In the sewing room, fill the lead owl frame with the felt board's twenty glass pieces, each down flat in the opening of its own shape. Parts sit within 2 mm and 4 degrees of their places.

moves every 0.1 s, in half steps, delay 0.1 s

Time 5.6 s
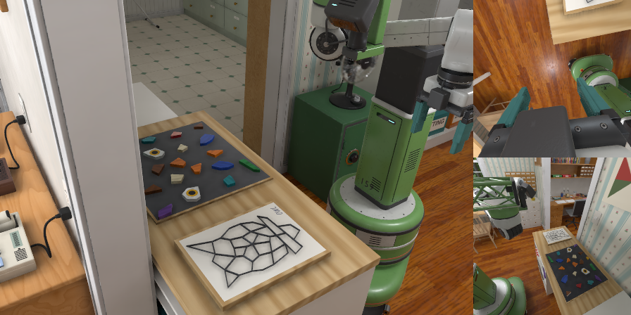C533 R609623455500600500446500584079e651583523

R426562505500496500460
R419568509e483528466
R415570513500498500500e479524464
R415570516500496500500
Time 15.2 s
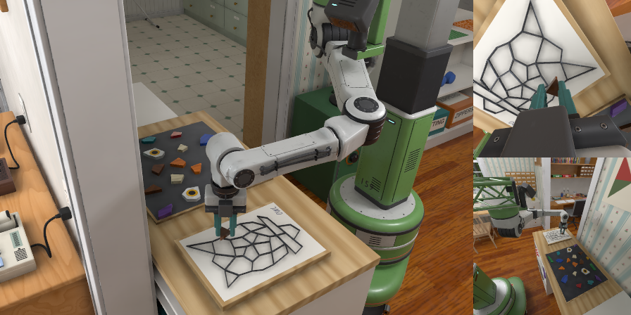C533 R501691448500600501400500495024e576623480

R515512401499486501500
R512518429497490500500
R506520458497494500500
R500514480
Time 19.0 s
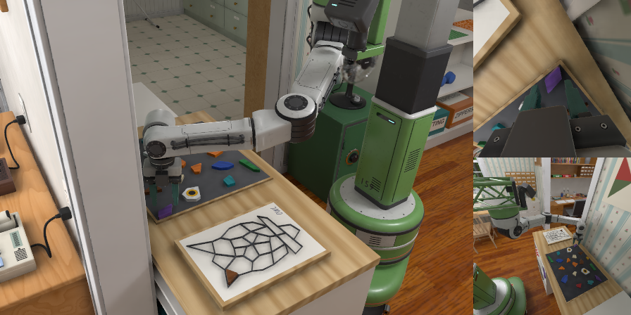C533 R457697489500600500400500492046e539627488

hold
hold
R501512501e500500500
R501524501
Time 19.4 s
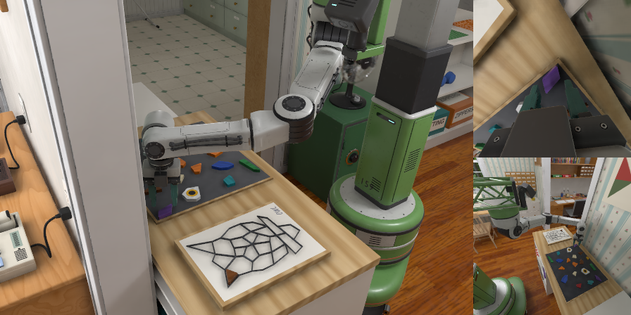C533 R457697489500600500400500493046e539628488

R500526500
R500520500
hold
R500502500
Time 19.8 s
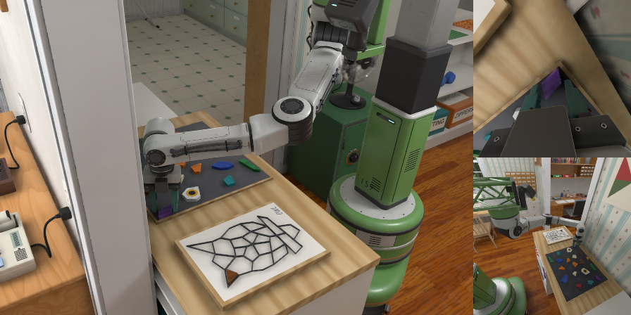C533 R457702489500600500400500493046e539630489

R500500500500500500484
hold
hold
hold
hold
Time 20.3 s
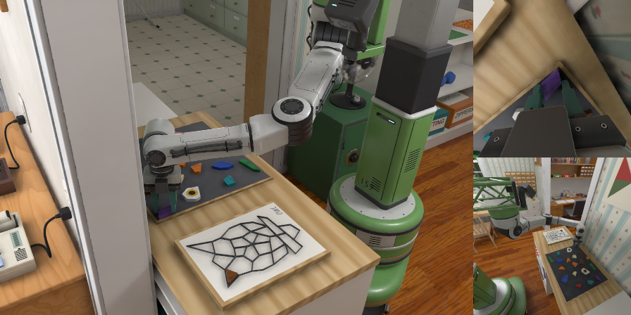C533 R457702489500600500400500493036e538630489

hold
R500498500500500500494
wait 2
R501486501
R503470500500502500500
R509458494500510500500
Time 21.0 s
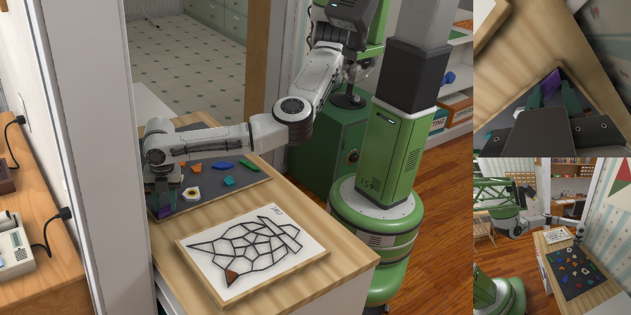C533 R457699489500600500400500493035e539628488

R517454489500522500500
R537462481500542500500e538474479
R554474470500562500500e553478477
R568488461501578499500e567486477
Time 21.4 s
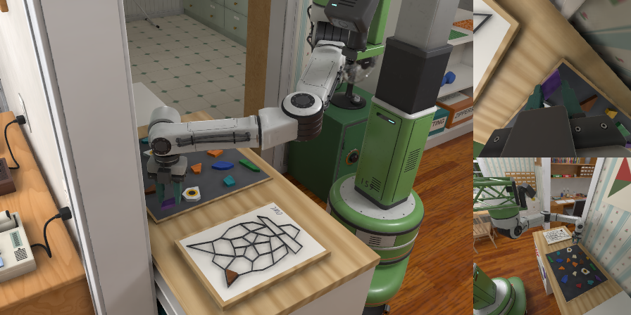C533 R465692485500600499403500523035e547623484

R576496457501590499500e572492480
R580500456501594499500e578492483
R580498456500594500500e575488485
R580500456500596500500e575486488
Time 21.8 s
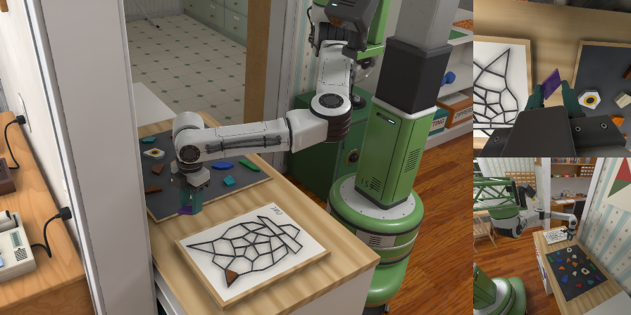C533 R481691476500600500438500578035e563621480

R580498456500596500500e574488492
R580498456500596500500e572492497
R580500456500596500500e569490500
R580500456499594499500e569488502
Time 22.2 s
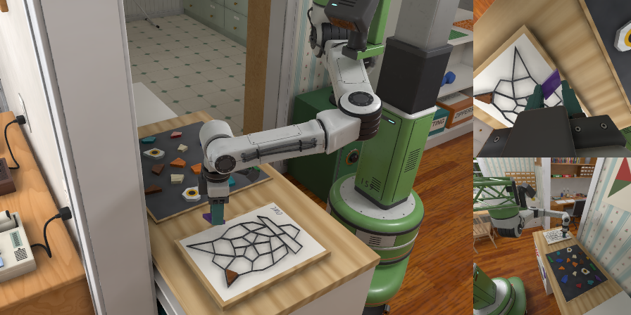C533 R498691466500600500504500600035e579619479

R580498456499594499500e569488505
R581498454500596500500
R581500454500596500500e566512514
R580500456500596500500
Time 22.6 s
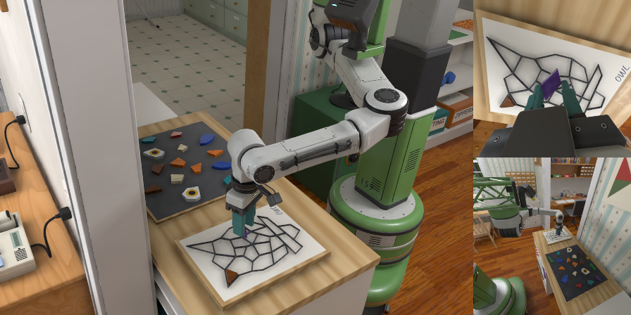C533 R515691457500600500567500574035e593619481

R578502457499594499500
R573508460499586499500
R561514465500574500500
R543518475500554500500
